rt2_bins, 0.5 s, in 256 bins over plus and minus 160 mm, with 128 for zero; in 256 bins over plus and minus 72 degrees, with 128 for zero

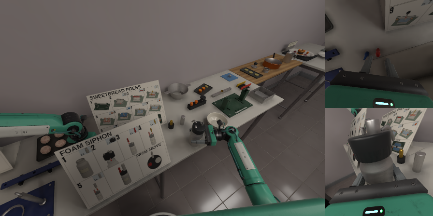R 540 -223 69, 15 98 -15, 99 -15 0, 69. L 496 323 95, 0 0 -100, -10 -99 0, 39. Base. Camera 137 -8 706, 71 -7 -70, -10 -100 0

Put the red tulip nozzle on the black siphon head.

0 128 128 128 128 128 128 121 129 131 105 128 128 128 164 128 128 128
